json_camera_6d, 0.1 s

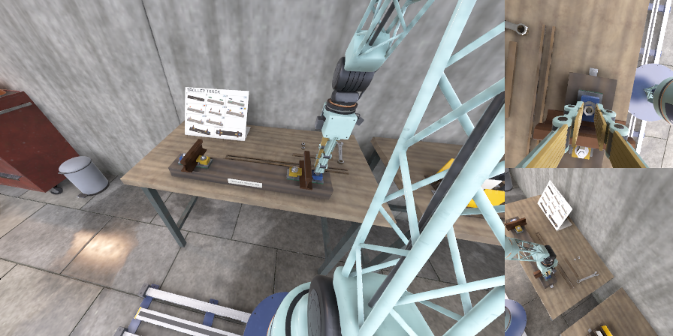R 282 -12 701, 0 75 67, -17 66 -74, 23. Base. Head -20 42. Camera 597, 0 -75 -66
{"arm": {"position": [0.282, -0.012, 0.701], "rotation": [0.985, 0.114, -0.127, -0.170, 0.656, -0.735], "gripper": 0.023}, "base": [0.000, 0.000, 0.000], "head": [-0.344, 0.727]}

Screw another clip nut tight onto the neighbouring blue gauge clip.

{"arm": {"position": [0.282, -0.011, 0.701], "rotation": [0.981, -0.129, 0.145, 0.194, 0.653, -0.732], "gripper": 0.023}, "base": [0.000, 0.000, 0.000], "head": [-0.343, 0.727]}
